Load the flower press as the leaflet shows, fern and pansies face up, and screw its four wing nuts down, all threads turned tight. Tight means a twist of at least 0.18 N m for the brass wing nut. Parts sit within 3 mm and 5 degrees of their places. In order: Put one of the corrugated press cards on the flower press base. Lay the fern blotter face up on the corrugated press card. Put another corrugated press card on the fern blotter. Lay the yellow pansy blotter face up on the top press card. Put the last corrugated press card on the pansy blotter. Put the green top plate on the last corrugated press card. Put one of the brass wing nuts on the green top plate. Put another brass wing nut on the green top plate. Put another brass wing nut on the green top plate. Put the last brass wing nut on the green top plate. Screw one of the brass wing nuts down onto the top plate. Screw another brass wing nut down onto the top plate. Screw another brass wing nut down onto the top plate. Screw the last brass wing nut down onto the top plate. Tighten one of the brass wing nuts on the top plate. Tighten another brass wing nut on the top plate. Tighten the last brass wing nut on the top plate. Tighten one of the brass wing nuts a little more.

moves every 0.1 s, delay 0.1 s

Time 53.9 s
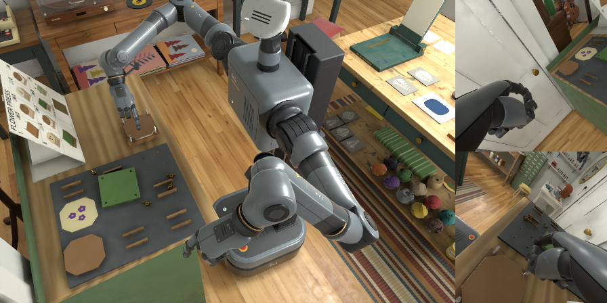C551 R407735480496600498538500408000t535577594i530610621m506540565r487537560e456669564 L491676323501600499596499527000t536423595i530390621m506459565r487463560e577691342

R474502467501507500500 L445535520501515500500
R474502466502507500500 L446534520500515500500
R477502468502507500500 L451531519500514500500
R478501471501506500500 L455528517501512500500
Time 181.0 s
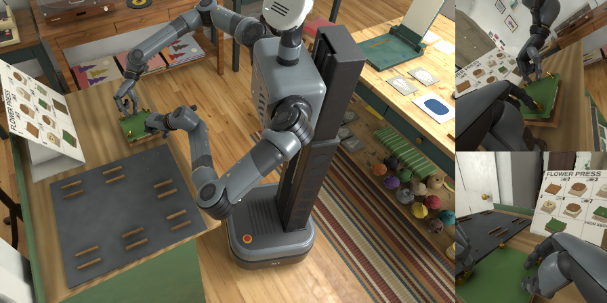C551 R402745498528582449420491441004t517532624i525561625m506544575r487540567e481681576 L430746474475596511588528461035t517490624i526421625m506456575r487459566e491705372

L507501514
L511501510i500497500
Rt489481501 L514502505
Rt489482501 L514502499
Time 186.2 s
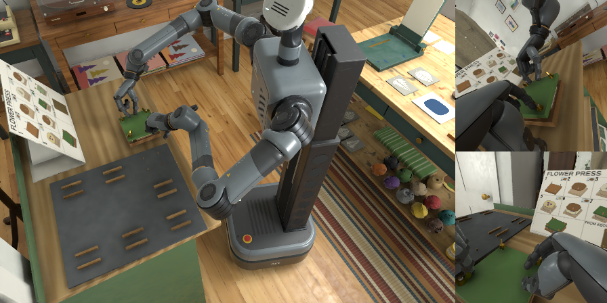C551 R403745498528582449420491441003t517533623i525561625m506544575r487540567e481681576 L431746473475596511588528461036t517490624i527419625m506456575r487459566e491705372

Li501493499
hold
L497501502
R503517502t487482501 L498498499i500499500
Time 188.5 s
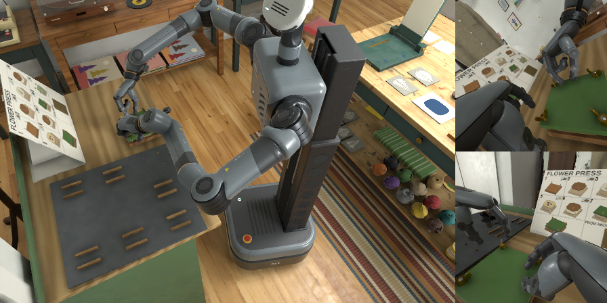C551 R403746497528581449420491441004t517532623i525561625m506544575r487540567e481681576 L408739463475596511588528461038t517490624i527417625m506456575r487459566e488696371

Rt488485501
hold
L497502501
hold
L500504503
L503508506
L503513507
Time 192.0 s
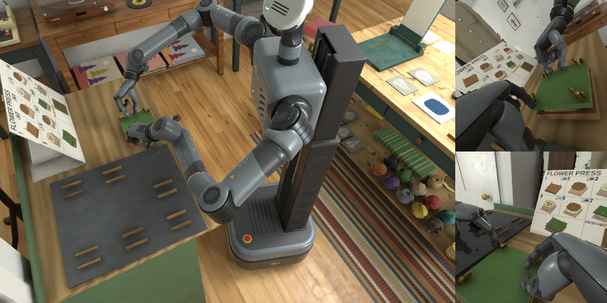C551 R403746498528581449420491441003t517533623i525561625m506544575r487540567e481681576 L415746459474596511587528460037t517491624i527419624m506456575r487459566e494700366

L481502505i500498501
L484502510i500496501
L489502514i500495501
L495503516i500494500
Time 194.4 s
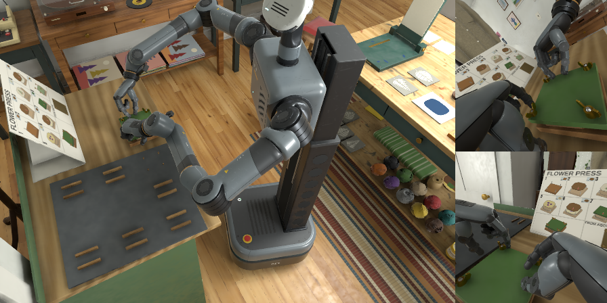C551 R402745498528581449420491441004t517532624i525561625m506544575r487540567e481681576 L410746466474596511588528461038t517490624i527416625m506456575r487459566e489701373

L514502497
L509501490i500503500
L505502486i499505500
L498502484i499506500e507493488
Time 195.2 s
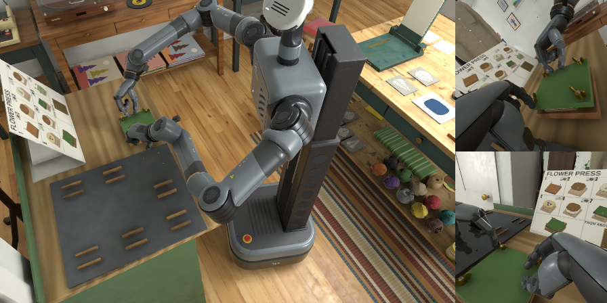C551 R403745498528581449420491441003t517533624i525561625m506544575r487540567e481681576 L415746459474596511587528460037t517491624i527419625m506456575r487459566e493700366

Rt487485500 L482502506i500498500
L486502512i500497500
L490502516i500496500
R502517503 L496502517i500494500
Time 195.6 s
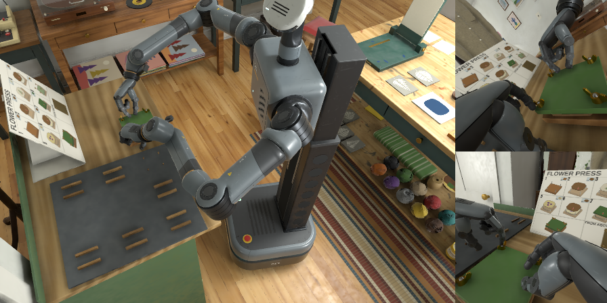C551 R403745498528581449420491441003t517532623i525561625m506544575r487540567e481681576 L409746460475596511588528461035t517490624i526422625m506456575r487459566e491700369

L503502518
Rt488486501 L509502515i500495500
L513502510i500497500e501501499
L515502503
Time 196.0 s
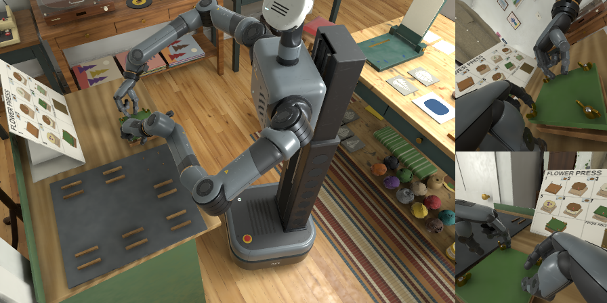C551 R403745497528581449420491441004t517532623i525561625m506544575r487540567e481681576 L410746466474596511588528461038t517490624i527416625m506456575r487459566e489702373

L513501496i500502500
L509502490
L504502486i499505500
L497502484i499506500
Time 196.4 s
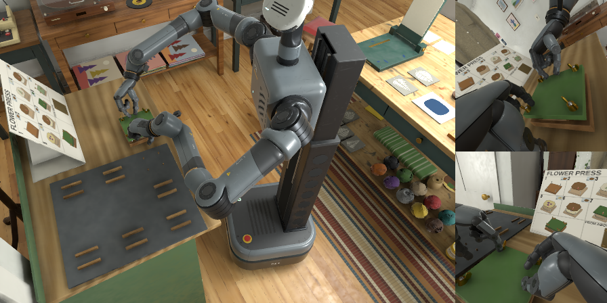C551 R403746498528581449420491441003t517533623i525561625m506544575r487540567e481681576 L416746465474596511588528461040t517491624i527412625m506456575r487459566e491702369

L492502485i499507500
L486502489
L482502493i500503500
R502517502 L482502500
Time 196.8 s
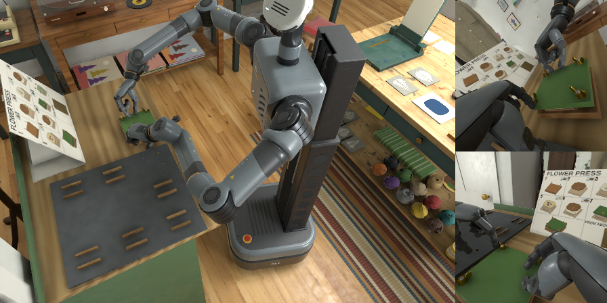C551 R403746498528581449420491441003t517533623i525561625m506544575r487540567e481681576 L416746460474596511587528460037t517491624i527418625m506456575r487459566e494700366

R502517503 L484502507i500498501
L488502509i500496501
L493502507i500494501
Li501493500
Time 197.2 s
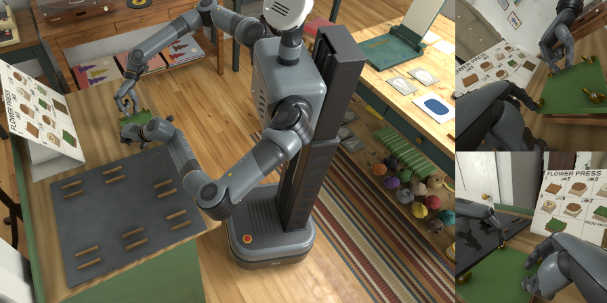C551 R403746498528581449420491441003t517533623i525561625m506544575r487540567e481681576 L410746460474596511588528461034t517490624i526423625m506456575r487459566e491700369

Li501492500
Li501491500
Li501490500
Li501489500
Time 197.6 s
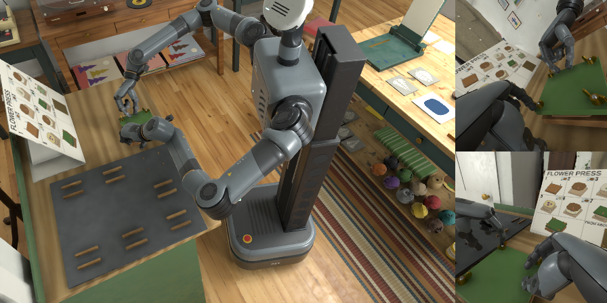C551 R403746498528582449420491441003t517533623i525561625m506544575r487540567e481681576 L409746460474596511588528461035t517490624i526422625m506456575r487459566e491700369

Li501489499
Li501489499
Rt488484502
hold
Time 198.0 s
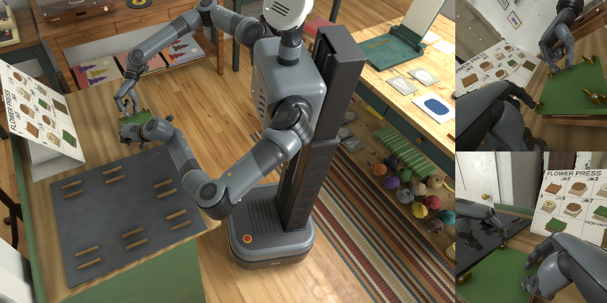C551 R403746498528581449420491441003t517533623i525561625m506544575r487540567e481681576 L409746460475596511588528461037t517490624i527417625m506456575r487459566e491700369

R502517502
hold
L498500503t500496500i500502500
Rt489484500 L499497502t500491500i499509501
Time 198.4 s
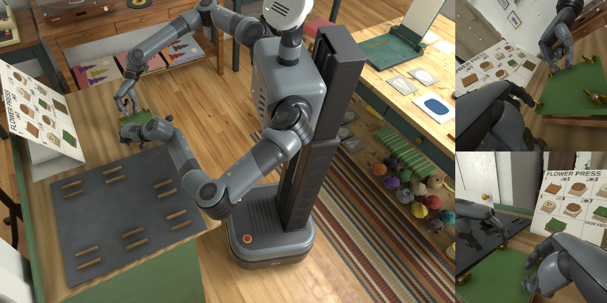C551 R403745498528582449420491441003t517533624i525561625m506544575r487540567e481681576 L409746460475596511588528461038t517490624i527415625m506456575r487459566e491700369

L499493500t501498500i500503501e499492497
L498487499t501489499i499513499m500500498r500500499e498488496
L498484500500497499500t502476495i498525494m500500497r500500497e496489499
L497484503499489497500t500501500i500503500m500500501r500501500
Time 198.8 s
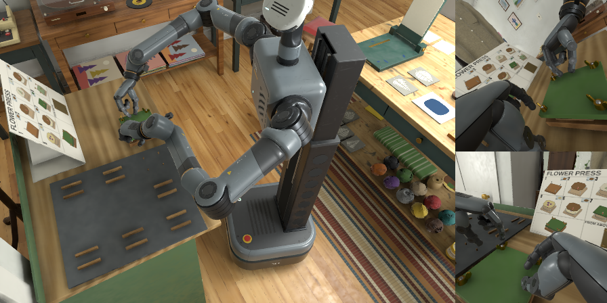C551 R403746498528581449420491441003t517533623i525561625m506544575r487540567e481681576 L410741460474596511588528461025t517482624i526425625m506456574r487459566e491697368

L495488504498478494500t499503501i500498501m500500502
R502517502 L493493506498464490500t499509502r500500502
Rt488484501 L492499507498452487500e471503553
R502517503 L492501507500447486500e472502563
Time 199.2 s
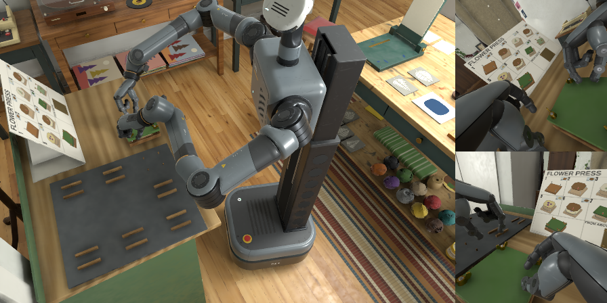C551 R403746498528582449420491441003t517532623i525561625m506544575r487540567e481681576 L409737460483598501598517499021t517480624i526428625m506456575r487460566e485697376

L492501506502447486500e479503564
L493502504504447487500e486503562
L494503503506447488500e489492555
L494503503509446490500e490477544
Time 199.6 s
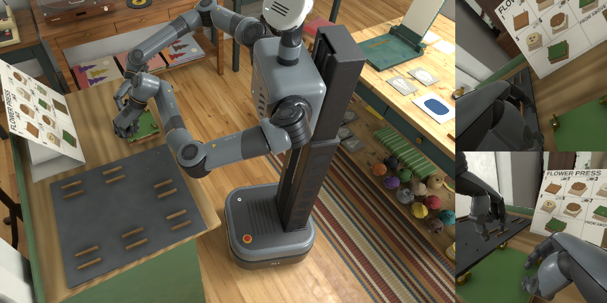C551 R403746498528581449420491441003t517532623i525561625m506544575r487540567e481681576 L407737462503600502572497570021t517480624i526428625m506456575r487460567e476698401

L494502502510447493500e491467533
L495501501511451495500e494471523
L496503501510458497500e497477514
L497510502507473499500e497486508
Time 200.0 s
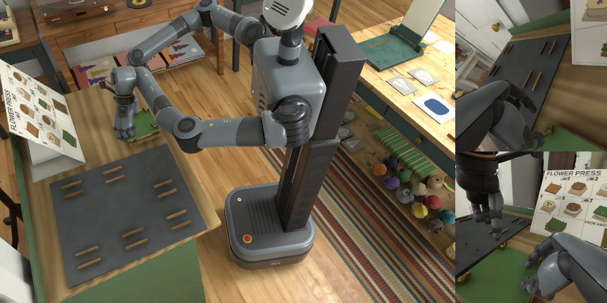C551 R403746498528581449420491441003t517532623i525561625m506544575r487540567e481681576 L406737464504598522505478597021t517480624i526428625m506456575r487460567e472687416

L496513501503487499500e500493504
Rt487484501 L497509500501496499500
hold
hold
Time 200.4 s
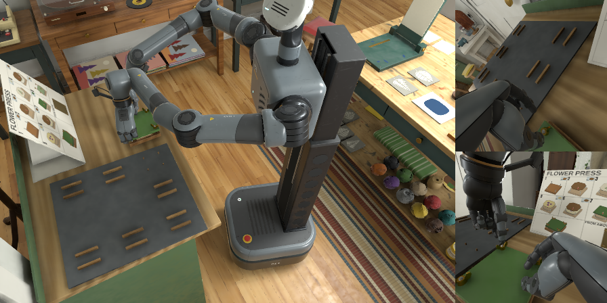C551 R403746498528581449420491441003t517532623i525561625m506544575r487540567e481681576 L406740464500596527486474596021t517480624i526428625m506456575r487460567e472683419

Rt487485501 L497502501
hold
L497502501500500500500
hold
hold
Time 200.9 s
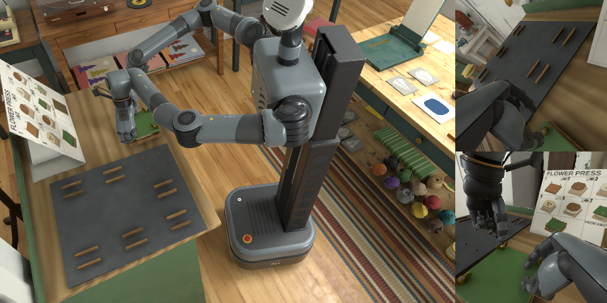C551 R403746498528581449420491441003t517533623i525561625m506544575r487540567e481681576 L406740464500596527487474596021t517480624i526428625m506456575r487460567e472683419

Lt499505500i499509500
Li499515496
Li499515496
Li499515495
Li499513495
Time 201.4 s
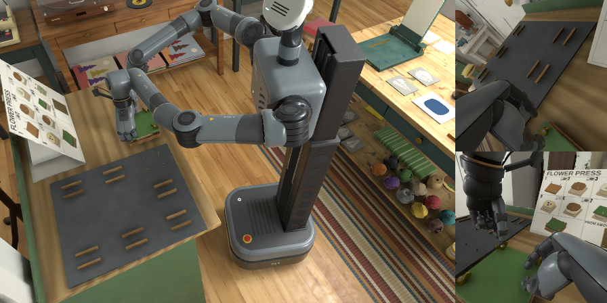C551 R403746498528581449420491441003t517533623i525561625m506544575r487540567e481681576 L406740464500596527487474596019t516484624i525441622m506456575r487460567e472683418

Li499512495
Li499509496
hold
Li500502499
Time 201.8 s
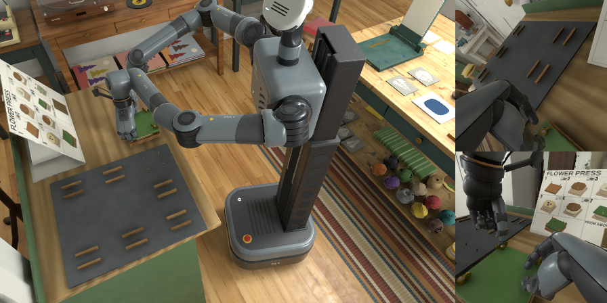C551 R403746498528581449420491441003t517533623i525561625m506544575r487540567e481681576 L406740464500596527487474596012t516485624i523456617m506456575r487460567e472683418

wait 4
Rt486485502
R502518502
hold
hold
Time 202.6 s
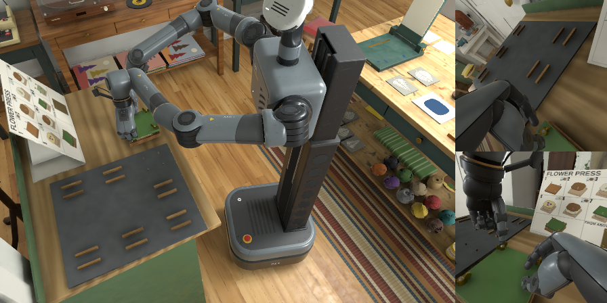C551 R402745498528581449420491441003t517533624i525561625m506544575r487540567e481681576 L406740464500596527487474596011t516485624i523458616m506456575r487460567e472683418

Rt486484500
Rt486484499
hold
R503519502
L496503501500506499500e499495499
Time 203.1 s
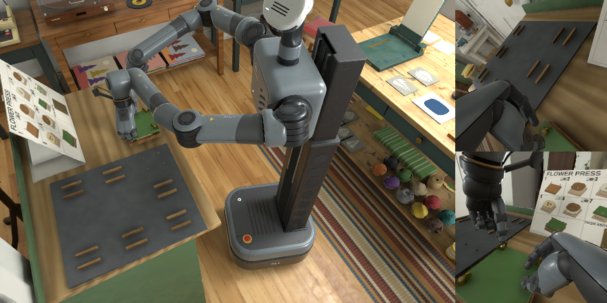C551 R403745498528581449420491441003t517533624i525561625m506544575r487540567e481681576 L406740464500596527487474596011t516485624i523458616m506456575r487460567e472683418

Rt486484500 L494504501499515499500e499490497
L492504501499522499500e500492494
L492505501499525499500e499497494
L493506501499520499500e500500495
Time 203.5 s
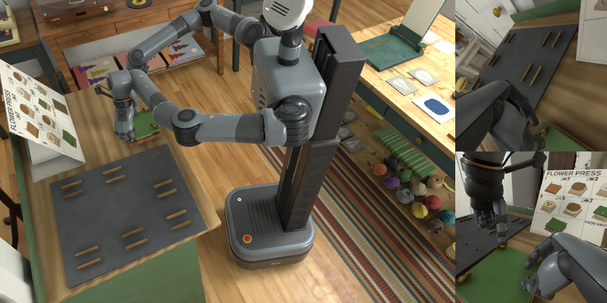C551 R403746498528581449420491441003t517533623i525561625m506544575r487540567e481681576 L405741464506597525505475597011t516485624i523458616m506456575r487460567e471681417

L495507501500511499500e500500497
L496508501
L497508501500501500500
L497508501
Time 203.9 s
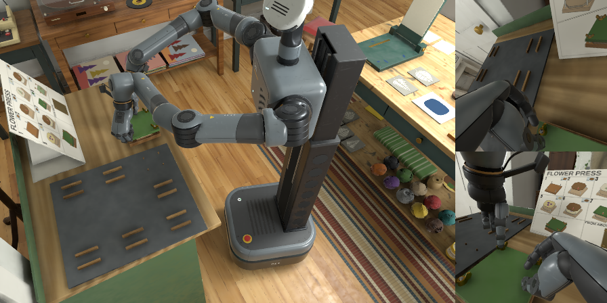C551 R403745498528581449420491441003t517532623i525561625m506544575r487540567e481681576 L404743464511597523523475594011t516485624i523458616m506456575r487460567e471681416

L497508501500502500500
L496508501500503500500
L495507501500508500500
L494505502500519500500
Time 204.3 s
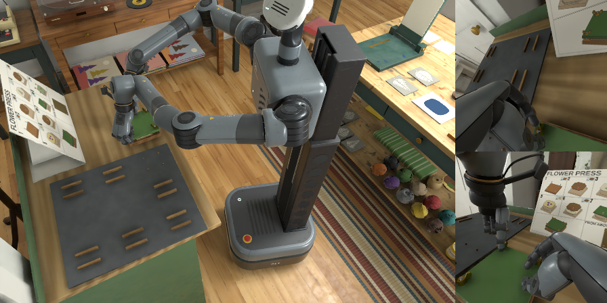C551 R403746498528581449420491441003t517532623i525561625m506544575r487540567e481681576 L404745464512597523526475593011t516485624i523458616m506456575r487460567e471682416

L493503503500528499500
L492502503500532499500
Rt487485501 L491502504500533500500
L492502505500533500500i500500499
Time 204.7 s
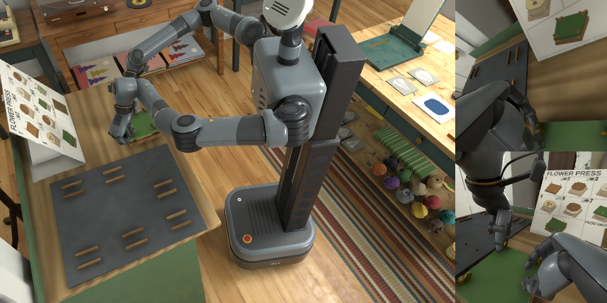C551 R403746498528581449420491441003t517532623i525561625m506544575r487540567e481681576 L402746465519597517557475578012t516485624i523457616m506456575r487460567e471682412

L493502506501532500500t499500500i500501499
L494502506501532500500t499502500i500501498
L495502507500533499500t499503500i500502498
L495502507500533499500i500504498
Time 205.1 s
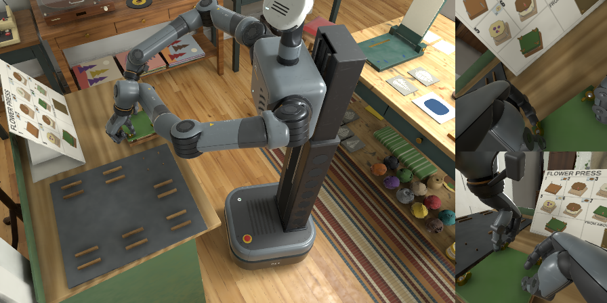C551 R403746498528581449420491441003t517532623i525561625m506544575r487540567e481681576 L401746466524597506587475542014t517486624i523456616m506456575r487460567e471681406

L496502508500533500500t499500501i500505498
L497502508501533500500e500497492
L498502507501533499500
L499502507500533499500
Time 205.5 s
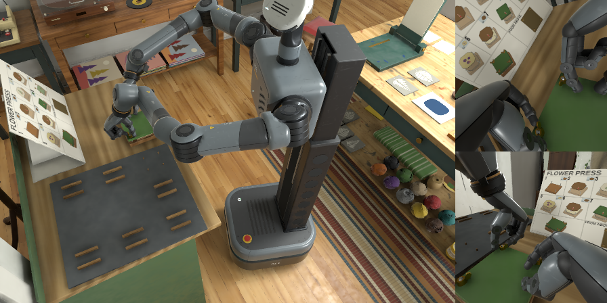C551 R403746498528581449420491441003t517532623i525561625m506544575r487540567e481681576 L400746468524597493597475496016t516489625i523458615m506456575r487460567e472681403

L499502506500527500500
L498502503500515500500
hold
hold
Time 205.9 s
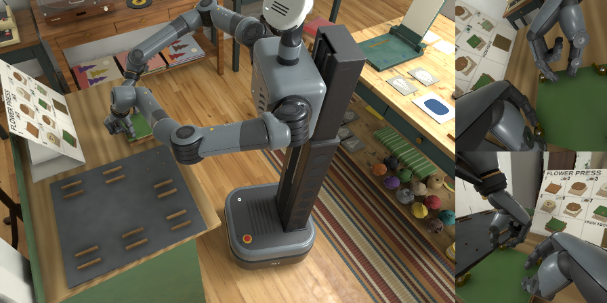C551 R403746498528581449420491441003t517532623i525561625m506544575r487540567e481681576 L400746470520597485589475461015t517489625i523458615m506456575r487460567e472681402

Lt500494498i500498501
Lt500493497i500497501
Rt487486501 Li500497501
Lt500494497
Rt488486502 L496503500t500495499
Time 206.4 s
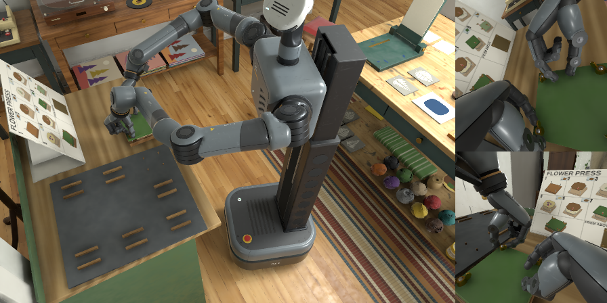C551 R403746498528581449420491441003t517532623i525561625m506544575r487540567e481681576 L400746470520597485588475461013t517486623i523456616m506456575r487460567e472681402

Lt499497501i500502499
L497502500
Lt498500502i500503499
L497503501500505500500t499497501i500504498
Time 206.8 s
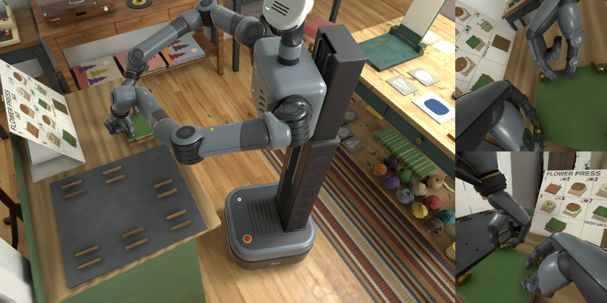C551 R403745498528581449420491441003t517533624i525561625m506544575r487540567e481681576 L400746470520597485589475461013t518485623i523456616m506456575r487460567e472681401

Rt488485500 L498503503500515500500t499496501i500506498
L500503505500524499500t499497501i500506497
L501502506500530499500t499498501i500506497
L502502506501532499500t498502500e499500503
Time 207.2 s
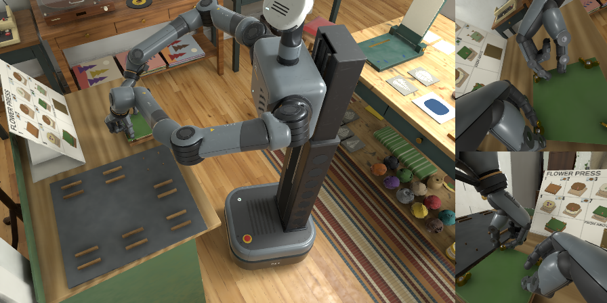C551 R403745498528581449420491441003t517533624i525561625m506544575r487540567e481681576 L401746471517597481579475444011t517485625i523458616m506456575r487460567e472682401

L503502505501533499500e499501504
L503502504500533500500e500502504
Rt488486500 L504502503500533500500e498503508
L504501502500533499500t500498498i500497500
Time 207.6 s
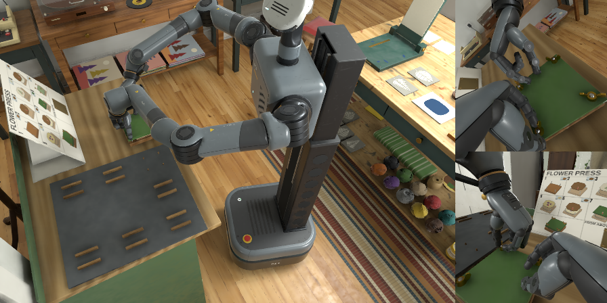C551 R402745498528581449420491441004t517532624i525561625m506544575r487540567e481681576 L402746473506597475544475414013t516486625i523459615m506456575r487460567e472682403

L505501501500533499500t500499498i501496500
L505502501500533499500t500500498i501495500
L505502501500533499500t499501499
L505502500500533500500t499502500i500501499
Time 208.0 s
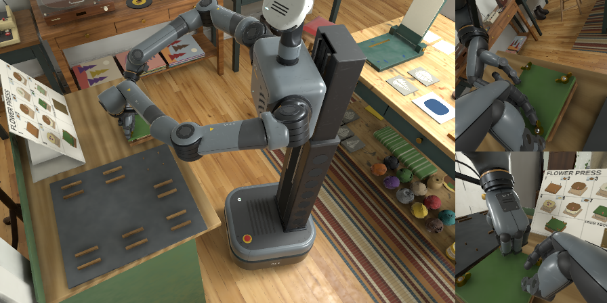C551 R403746498528581449420492441004t517532623i525561625m506544575r487540567e481681576 L404746473494597475499475403014t516486623i524455616m506456575r487460567e472684407

Rt488487501 L504502499500533500500t499499501i499505499
L503502498500533500500t500493501i499507499
L503501497500533500500t501488502i499507499
L502502495499533500500t501487501i499507498
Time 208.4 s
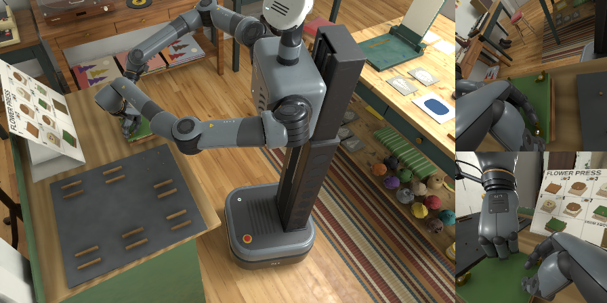C551 R403746498528581449420491441003t517532623i525561625m506544575r487540567e481681576 L407746473483597481453475415015t516487624i523456616m506456575r487460567e472685414

L501502495499533499500t501490501i499508497
L501502495500533499500t500497501i499508495e501494522
L500503495500533500500t500502500i500507495e501494520
L499503494500530500500t499507499i500502497
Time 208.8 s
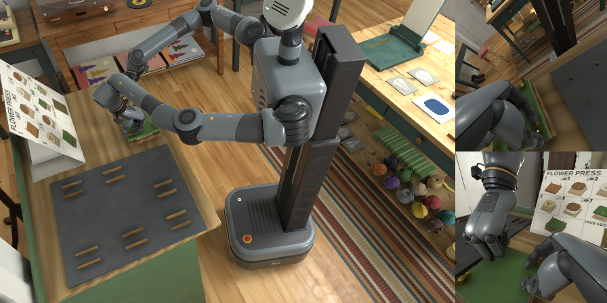C551 R403746498528581449420491441003t517532623i525561625m506544575r487540567e481681576 L409746472476597491419475447010t516483626i523458617m506456575r487460567e472683422

L498502496499519500500
Lt500499498i500499499
Li500500498
Rt488487502 L497502499500500499500i500500498
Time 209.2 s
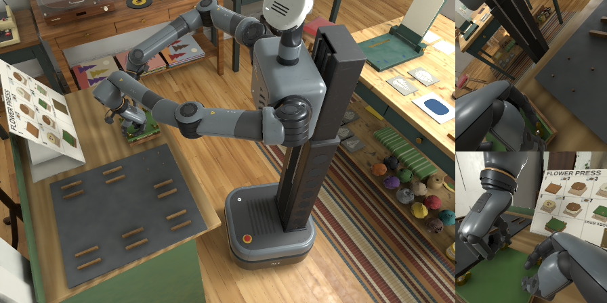C551 R403746498528581449420491441003t517533623i525561625m506544575r487540567e481681576 L410746471474597498407474473016t515489625i523457616m506456575r487460567e473683427

L497502500t500498499i500502497
Lt500498500i500503498
Lt500499500i500505498
L497502501500498500500t500500501i500506499
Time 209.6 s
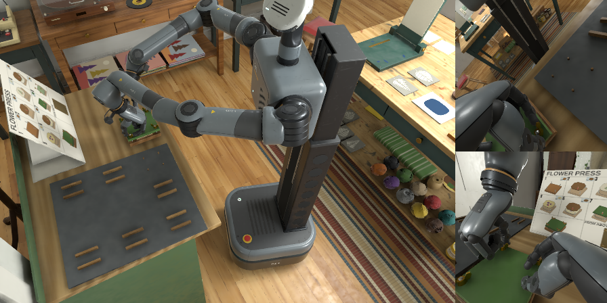C551 R403745498528581449420491441002t517533624i525561625m506544575r487540567e481681576 L410746471475597498407475473013t516486623i523456615m506456575r487460567e473683428

Rt488486500 L496502502500492500500t500499501i500507499
L495501502500487500500t500497501
Rt488485500 L494499502500485500500t500498501
L495495502500487500500t500499499i500499499
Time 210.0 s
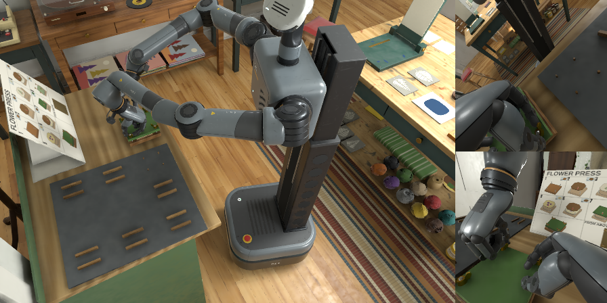C551 R403746498528581449420491441002t517533623i525561625m506544575r487540567e481681576 L409746471475597496410475464012t516485624i523459616m506456575r487460567e473683426

L495488501500489500500i501494501
L496485501500491499500i501493501
L497491502i501495500
Li500501499
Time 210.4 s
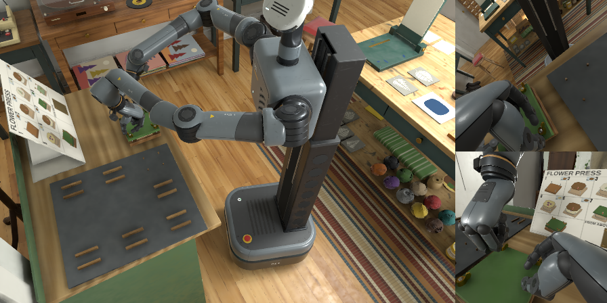C551 R403746498528581449420491441003t517532623i525561625m506544575r487540567e481681576 L409742471475596492417474450012t516484624i523456616m506456575r487460567e472681422

L497502501500500500500i500504499
hold
hold
L495502502500485500500
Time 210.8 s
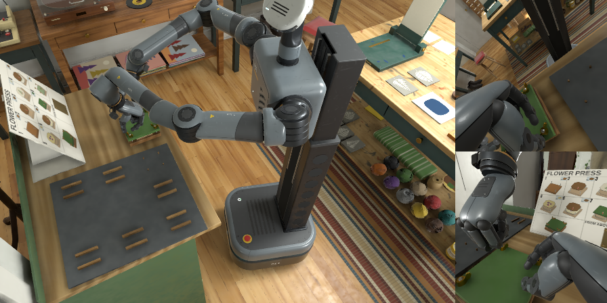C551 R403746498528581449420491441003t517532623i525561625m506544575r487540567e481681576 L409740472475597491418475448012t516484623i523457616m506456575r487460567e472681421

L492502505500468500500
L490502505500455499500
L488502504500448499500e500501472
L487502503500445500500e501498469
